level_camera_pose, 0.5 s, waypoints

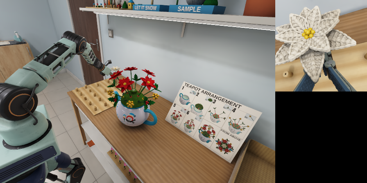R -183 545 1097, 52 70 50, 68 2 -73, 2. Base. Camera 666, 2 53 84, 100 -4 0
R454636524552570550568502427002 B500500500

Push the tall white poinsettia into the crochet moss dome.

R454616524552570549568501427000
